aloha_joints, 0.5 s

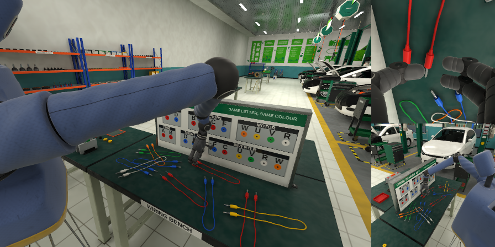R joints 105 11 -127 84 -49 25 -41, 835 42 45, -8 16 -98, -89 -45 0, 24, tips 0 -24 158, 15 22 160, -15 22 160. Torso joints 718. Base. Camera 257 -688 642, 53 78 -34, 83 -56 1
[1.828, 0.199, -2.214, 1.465, -0.859, 0.430, -0.716, 0.16, 0.000, -0.024, 0.158, 0.015, 0.022, 0.160, -0.015, 0.022, 0.160, 0.718, 0.000, 0.000, 0.000]

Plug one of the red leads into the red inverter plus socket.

[1.796, 0.191, -2.210, 1.436, -0.862, 0.413, -0.674, 0.16, 0.000, -0.024, 0.158, 0.015, 0.023, 0.160, -0.015, 0.023, 0.160, 0.718, 0.000, 0.000, 0.000]
